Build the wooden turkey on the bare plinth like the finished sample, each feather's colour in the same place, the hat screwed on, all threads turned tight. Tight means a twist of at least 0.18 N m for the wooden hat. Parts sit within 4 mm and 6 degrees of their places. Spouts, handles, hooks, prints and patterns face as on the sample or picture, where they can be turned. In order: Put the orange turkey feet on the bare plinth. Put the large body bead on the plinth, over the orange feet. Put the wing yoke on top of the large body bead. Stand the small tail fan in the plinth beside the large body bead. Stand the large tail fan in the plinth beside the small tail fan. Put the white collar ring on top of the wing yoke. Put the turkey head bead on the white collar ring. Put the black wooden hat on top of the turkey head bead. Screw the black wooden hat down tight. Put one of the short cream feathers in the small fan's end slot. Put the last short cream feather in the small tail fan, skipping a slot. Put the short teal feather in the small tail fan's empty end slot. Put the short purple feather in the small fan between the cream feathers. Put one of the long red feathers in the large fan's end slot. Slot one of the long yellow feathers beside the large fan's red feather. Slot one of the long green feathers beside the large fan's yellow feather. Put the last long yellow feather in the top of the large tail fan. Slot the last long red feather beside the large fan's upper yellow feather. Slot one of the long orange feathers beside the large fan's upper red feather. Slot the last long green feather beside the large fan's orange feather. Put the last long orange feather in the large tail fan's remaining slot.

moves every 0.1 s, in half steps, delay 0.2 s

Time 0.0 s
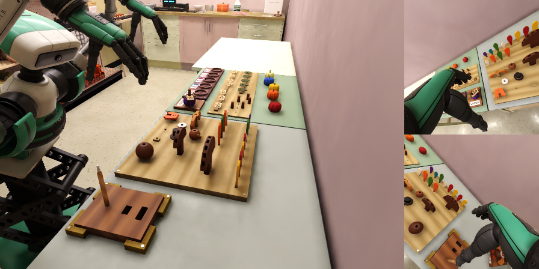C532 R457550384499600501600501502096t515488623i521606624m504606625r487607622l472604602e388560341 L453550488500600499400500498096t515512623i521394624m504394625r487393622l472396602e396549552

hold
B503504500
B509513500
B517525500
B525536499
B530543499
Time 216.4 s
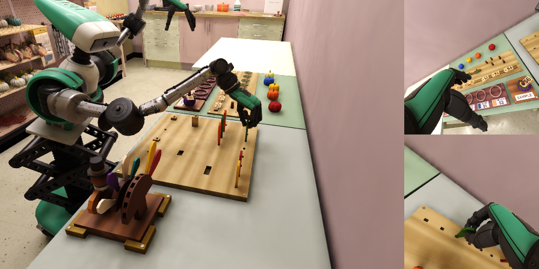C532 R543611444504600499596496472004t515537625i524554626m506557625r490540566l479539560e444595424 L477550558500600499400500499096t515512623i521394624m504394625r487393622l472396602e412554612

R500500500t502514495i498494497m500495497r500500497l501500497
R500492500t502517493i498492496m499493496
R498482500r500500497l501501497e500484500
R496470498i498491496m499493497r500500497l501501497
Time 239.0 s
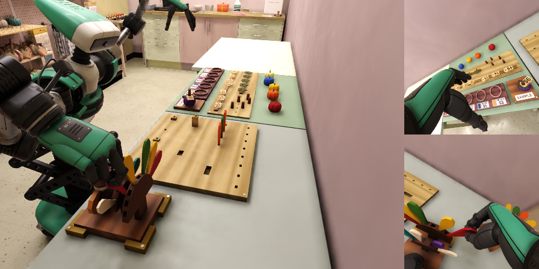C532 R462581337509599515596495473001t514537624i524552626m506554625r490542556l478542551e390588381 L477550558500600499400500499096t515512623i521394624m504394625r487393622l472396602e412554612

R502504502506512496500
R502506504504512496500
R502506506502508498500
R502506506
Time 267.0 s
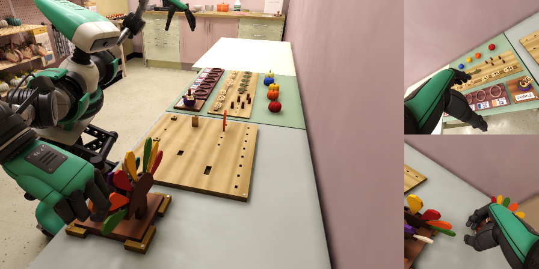C532 R458584320503599511596500472017t515531625i523563626m506563625r490541566l478539559e401571387 L477550558500600499400500499096t515512623i521394624m504394625r487393622l472396602e412554612

R587438563490510505500
R619430596486512505500
R644432634484512503500
R662450676484508501500e571514542
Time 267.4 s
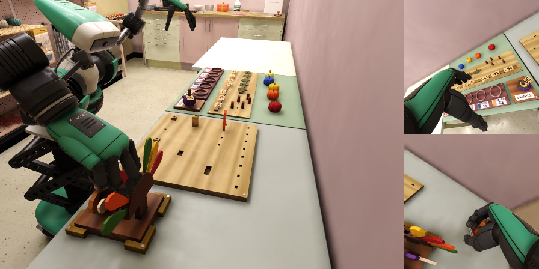C532 R472574329501600504594500466017t515531625i523563626m506563625r490541566l478539559e407571390 L477550558500600499400500499096t515512623i521394624m504394625r487393622l472396602e412554612

R669474714486504499500e570516550
R661504750490500495500e574524556
R640536776496494494500e575534560
R608566784500490494500e567542560
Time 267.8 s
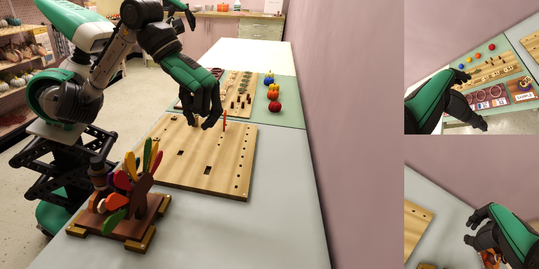C532 R506566369500600492592497462017t515531625i523563626m506563625r490541566l478539559e422573399 L477550558500600499400500499096t515512623i521394624m504394625r487393622l472396602e412554612

R570582776504488496500e555544559
R534590754508488499500e546546556
R509586715510488499500e538540549
R493572668510488501500e523536536
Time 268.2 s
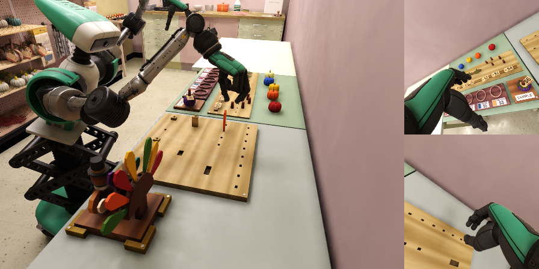C532 R526580428504600492595494469017t515531625i523563626m506563625r490541566l478539559e436581412 L477550558500600499400500499096t515512623i521394624m504394625r487393622l472396602e412554612

R485550613510492501500e516524525
R489524559
R494508520504498500500
hold
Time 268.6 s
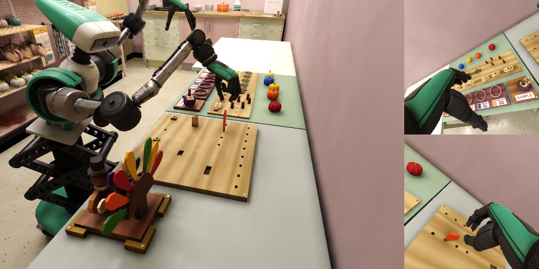C532 R525594461504600498597496475017t515531625i523563626m506563625r490541566l478539559e442589420 L477550558500600499400500499096t515512623i521394624m504394625r487393622l472396602e412554612

hold
hold
hold
hold
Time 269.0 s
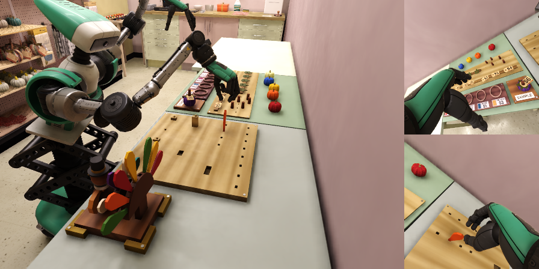C532 R525595462504600499597496475017t515531625i523563626m506563625r490541566l478539559e442589421 L477550558500600499400500499096t515512623i521394624m504394625r487393622l472396602e412554612

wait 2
R500510498
R500524496500502502500
R500530496
R500528498
R500520500
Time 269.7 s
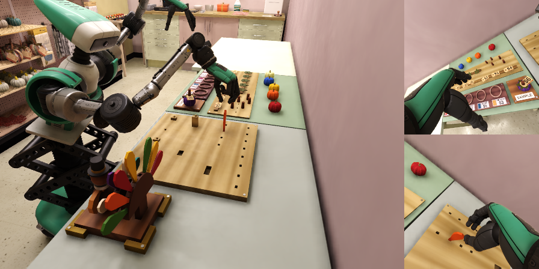C532 R525597462503600499597497475017t515531625i523563626m506563625r490541566l478539559e442591420 L477550558500600499400500499096t515512623i521394624m504394625r487393622l472396602e412554612

R500514500
hold
hold
hold
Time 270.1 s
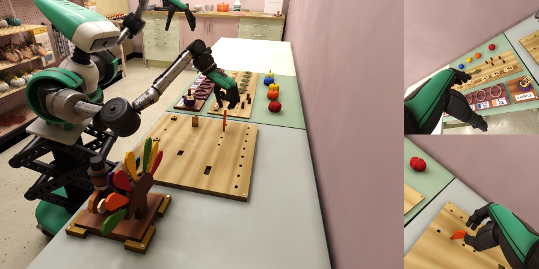C532 R525602461503600499597497475017t515531625i523563626m506563625r490541566l478539559e442593419 L477550558500600499400500499096t515512623i521394624m504394625r487393622l472396602e412554612

R500512500
R500526500
R500536500
R498536500t500504500i500496500m500497500
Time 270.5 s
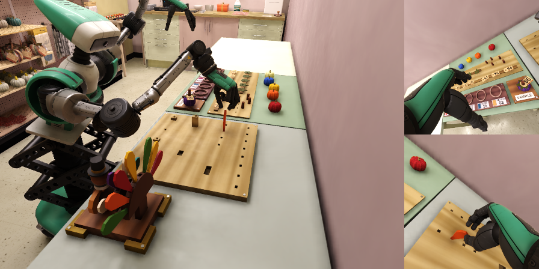C532 R525603461503600499597497475017t515531625i523563626m506563625r490541566l478539559e442594419 L477550558500600499400500499096t515512623i521394624m504394625r487393622l472396602e412554612

R498524500t500507500i500494500m500495500
R500512502i500494500
R500504500t500506500i500494500m500495500
Rt500506500i500494500m500495500
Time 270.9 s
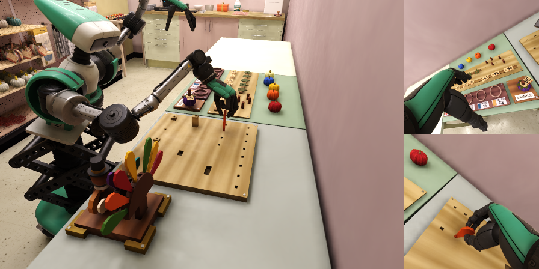C532 R525610461503600499597497475011t515534625i523560626m506560625r490541566l478539559e441598418 L477550558500600499400500499096t515512623i521394624m504394625r487393622l472396602e412554612

Rt500501499i500494499m500495500
Rt501507498i500497499m500499499
Rt502514495i499495497m500497497r500500498l501501499
Rt502521493i498494497m500495497r500500497l501501497
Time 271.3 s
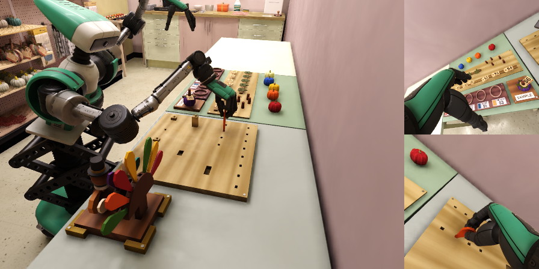C532 R525610461503600499597497475003t515537626i524554626m506556626r490541566l478539559e441598418 L477550558500600499400500499096t515512623i521394624m504394625r487393622l472396602e412554612

R500492500i498492496m499493496
R498482500i498491496m499492496r500500497
R496468498i498490496r500500497l501500498
R493460489l500500498
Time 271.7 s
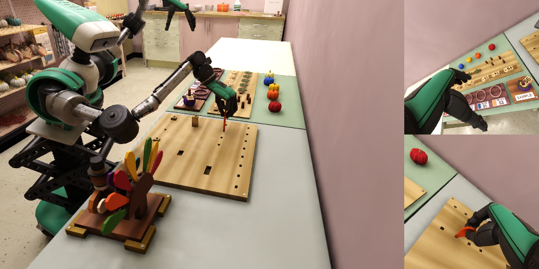C532 R525610461503600499597497475001t515540625i524555626m507557625r490541563l479540557e441598418 L477550558500600499400500499096t515512623i521394624m504394625r487393622l472396602e412554612

R481458466498500500500r500500497l500500498e488478477
R469462441496500502500l500500498
R458464420494500502500
R451468410494500502500t503517493r500501497l500501498
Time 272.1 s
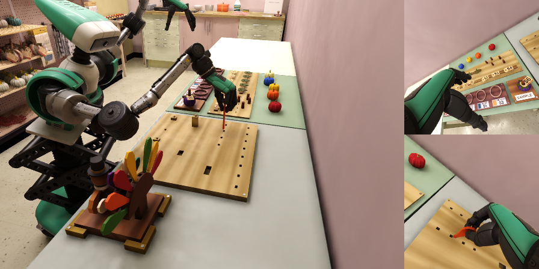C532 R523603458503600499597497475001t515540625i524555625m506557625r490540560l479540554e440594416 L477550558500600499400500499096t515512623i521394624m504394625r487393622l472396602e412554612

R449470408494500502500
R451472408494500502500
R451472410494500502500
R451472408494500502500r500501499l500501499e446492452
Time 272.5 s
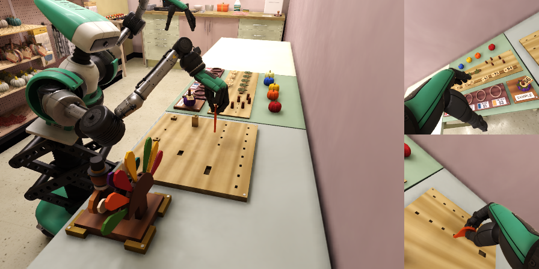C532 R513596440502600494597496475001t515540625i524555625m506557625r490541557l478541552e432593404 L477550558500600499400500499096t515512623i521394624m504394625r487393622l472396602e412554612

R449470408496500504500e445488455
R449470408496500504500e445488459
R451472410494500502500
R451470410494500502500
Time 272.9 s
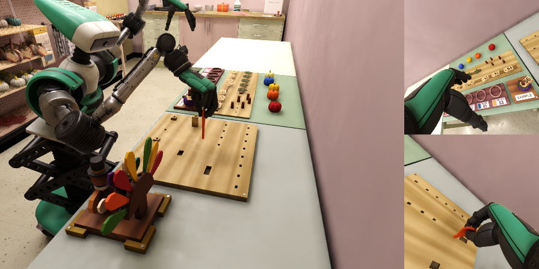C532 R503590420502600490597496475001t515540624i524555625m506556625r490542556l478542551e420592394 L477550558500600499400500499096t515512623i521394624m504394625r487393622l472396602e412554612

R451470408494500502500
R451470408494500502500
R451470408494500502500
R451470410494500502500
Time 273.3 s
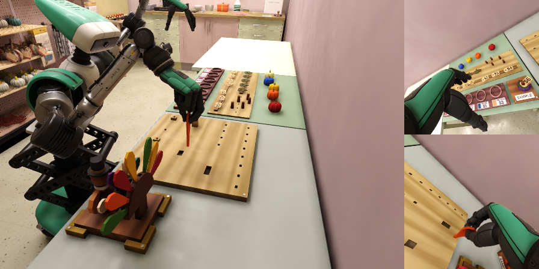C532 R493584400501599486597496475001t515540624i524555625m506556625r490542556l478542551e409590387 L477550558500600499400500499096t515512623i521394624m504394625r487393622l472396602e412554612

R451472410494500502500
R449472412494500502500
R446474421494500502500
R445480435494500502500
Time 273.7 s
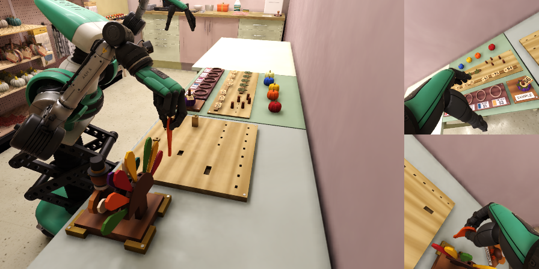C532 R482577380500598482597496476001t515540624i524555625m506556625r490542556l478542551e400589383 L477550558500600499400500499096t515512623i521394624m504394625r487393622l472396602e412554612

R455494462
R467508485496500500500
R482514495
R494514498
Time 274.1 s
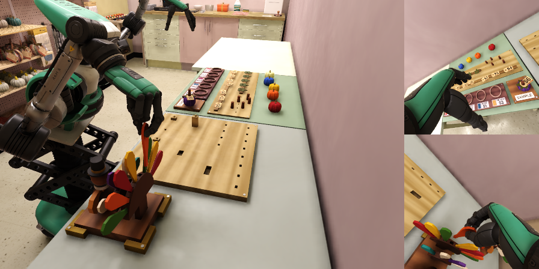C532 R471574367499598478597496476001t515540624i524555625m506556625r490542556l478542551e392588381 L477550558500600499400500499096t515512623i521394624m504394625r487393622l472396602e412554612

hold
R500504500
hold
hold
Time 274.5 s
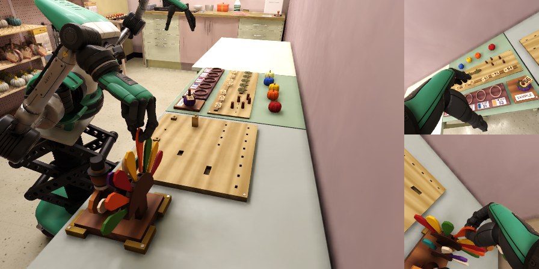C532 R469576366499597477597495476001t515540624i524555625m506556625r490542556l478542551e387589380 L477550558500600499400500499096t515512623i521394624m504394625r487393622l472396602e412554612

hold
R500498500
R500500500500504500500
R498504500500510500500
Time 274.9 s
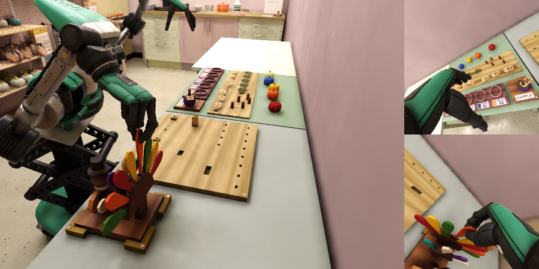C532 R469576366499597477597495476001t515540624i524555625m506556625r490542556l478542551e386589380 L477550558500600499400500499096t515512623i521394624m504394625r487393622l472396602e412554612

R498508500498512502500
R498508498498510502500
R500508498
R500508498500502500500
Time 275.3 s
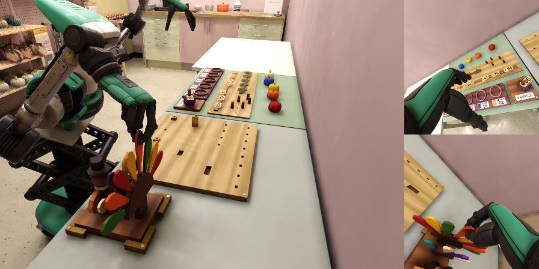C532 R469577365497597476595495470001t515540624i524555625m506556625r490542556l478542551e386589380 L477550558500600499400500499096t515512623i521394624m504394625r487393622l472396602e412554612

hold
hold
hold
hold
hold
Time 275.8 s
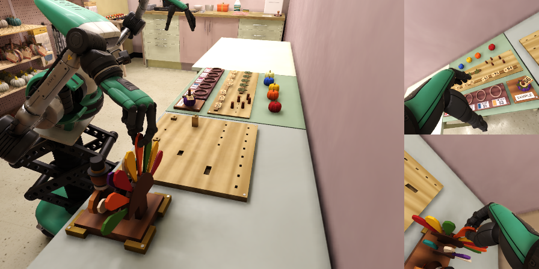C532 R469579365497597476595496468001t515540624i524555625m506556625r490542556l478542551e386589380 L477550558500600499400500499096t515512623i521394624m504394625r487393622l472396602e412554612

R500502502
hold
hold
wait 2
R498506498
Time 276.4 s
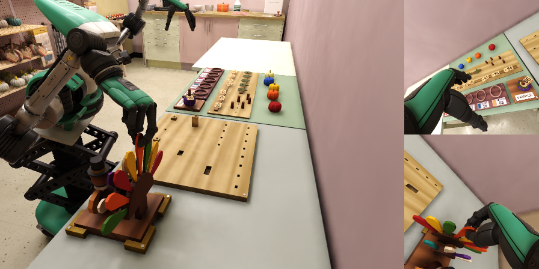C532 R469579365497597476595495468001t515540624i524555625m506556625r490542556l478542551e385589380 L477550558500600499400500499096t515512623i521394624m504394625r487393622l472396602e412554612

R498510498
R498512496
R500514496
R500516496502500500500t504518494i497489496r499501500
R498516496
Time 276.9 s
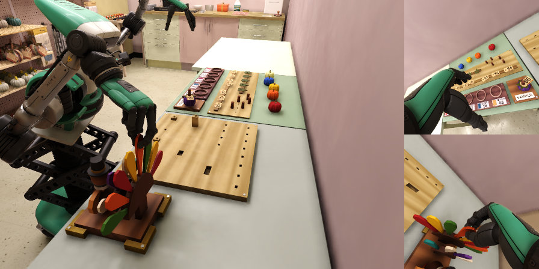C532 R469580365497597476595495468001t515540624i524555625m506556625r490542556l478542551e384589380 L477550558500600499400500499096t515512623i521394624m504394625r487393622l472396602e412554612

R498514496
R498514496
R500514496
R500512496
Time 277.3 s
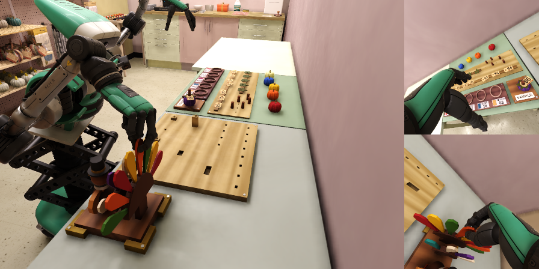C532 R469582365497597477595495469001t515540625i524554626m506556625r490543556l478542551e382589379 L477550558500600499400500499096t515512623i521394624m504394625r487393622l472396602e412554612

hold
R500500498500500500500
hold
hold
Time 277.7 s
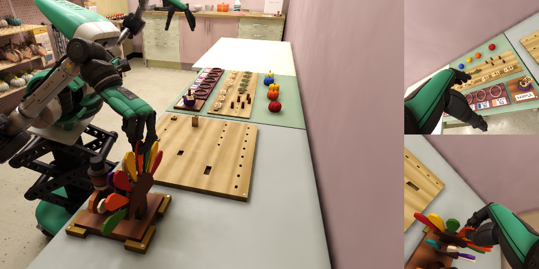C532 R469583365497597477595495469001t515540625i524554626m506556625r489543556l478542551e381589379 L477550558500600499400500499096t515512623i521394624m504394625r487393622l472396602e412554612

hold
hold
hold
hold
R500502498
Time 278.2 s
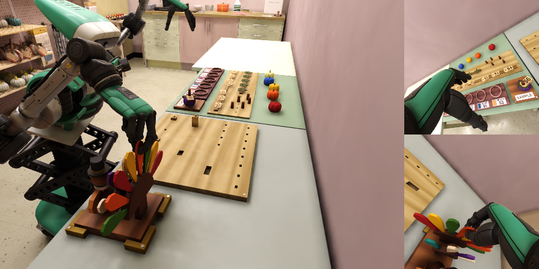C532 R469583365497597477595495469001t515540625i524554626m506556625r489543556l478542551e381589379 L477550558500600499400500499096t515512623i521394624m504394625r487393622l472396602e412554612

R500504498
R498502494506500498500
R497502488510500499500
R497502484512500499500
R497500484512500499500
R497500484512500499500
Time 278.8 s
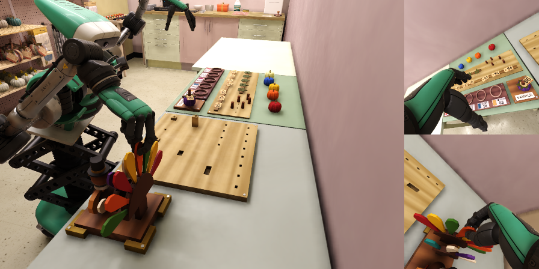C532 R468583363498598481595496468001t515540625i524554626m506556625r489543556l478542551e380589379 L477550558500600499400500499096t515512623i521394624m504394625r487393622l472396602e412554612

R497500486512500499500
hold
R500502498500500500500
R502502504492500501500
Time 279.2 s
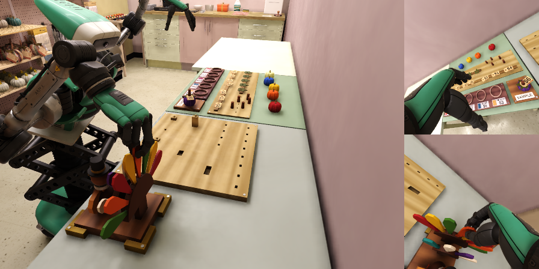C532 R468583361499599490595498468001t515540625i524554626m506556625r489543556l478542551e381589379 L477550558500600499400500499096t515512623i521394624m504394625r487393622l472396602e412554612

R503504508488500503500
R504504506492500503500
R502502502t503518493m500493498
hold
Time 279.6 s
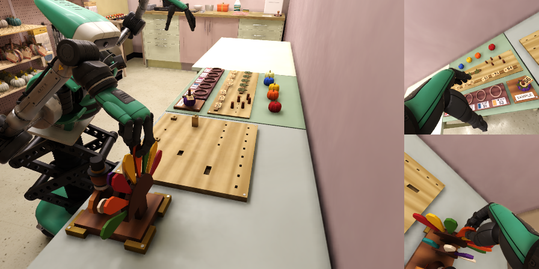C532 R468583362498599484595497468001t515540625i524554626m506556625r489543556l478542551e381589379 L477550558500600499400500499096t515512623i521394624m504394625r487393622l472396602e412554612

hold
R500502502498500500500
R500502502496500502500t503514495i498492497m499495498
R500502502496500502500t501505499i499497499m500498499
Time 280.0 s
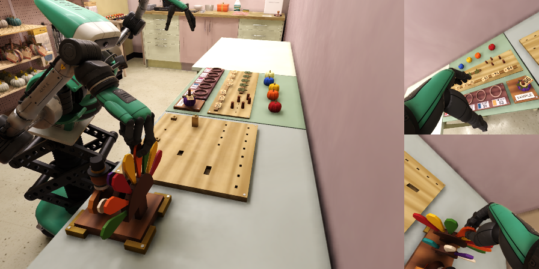C532 R468583362497599484595498468001t515540625i524554626m507556625r489543556l478542551e382589380 L477550558500600499400500499096t515512623i521394624m504394625r487393622l472396602e412554612

Rt500499500i500501500m500501500
Rt500499500
Rt500499500i500502500m500502500
R500498500t500498500i500503500m500503500
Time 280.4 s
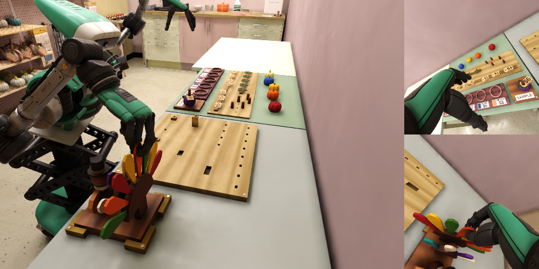C532 R468583362497598481595497468004t515538625i524556626m507557626r489543556l478542551e382589380 L477550558500600499400500499096t515512623i521394624m504394625r487393622l472396602e412554612

R500496500t500494500i500506500m500506500r500499501l500499501
R500488502t500494499r500500503
R500478504t500496499m500502500r500499504l501498505
R498464506r501497504l501499503
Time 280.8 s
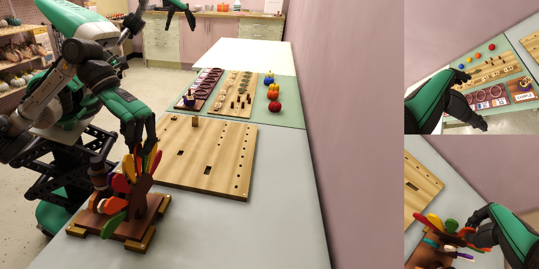C532 R468583362496598482595498468012t515534625i524560626m507562625r490542557l478541551e382589380 L477550558500600499400500499096t515512623i521394624m504394625r487393622l472396602e412554612

R492452503500502498500r500498506l501499503
R471444492502508494500r500499505l501499504
R447442480505512492500
R428444468507516489500r500500502l500500503
